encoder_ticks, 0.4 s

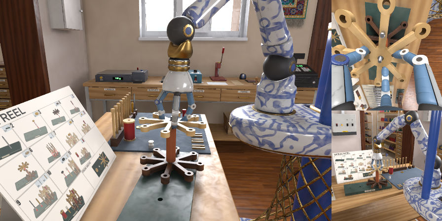R joints -39 25 -5 104 1 49 -116, 436 259 185, 3 0 -100, -86 50 -3, 50, tips 0 -49 147, 23 10 146, -24 9 146. Torso joints 584. Base. Camera 419 904 405, 7 -96 -28, -100 -7 0
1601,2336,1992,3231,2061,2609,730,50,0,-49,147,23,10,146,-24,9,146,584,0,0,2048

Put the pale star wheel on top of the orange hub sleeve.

1602,2346,1992,3238,2061,2592,731,36,0,-46,147,11,7,142,-11,5,141,584,0,0,2048
